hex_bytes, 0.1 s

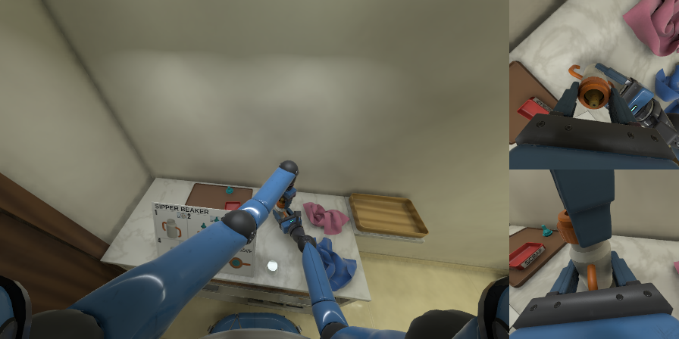R 132 807 482, -37 29 88, 92 0 38, 57. L 133 730 484, 0 100 0, 64 0 -77, 55. Base. Camera 858, 0 72 69, 100 0 0

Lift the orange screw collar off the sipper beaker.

8008008008008008007F58027FF7D4800800800863800800800
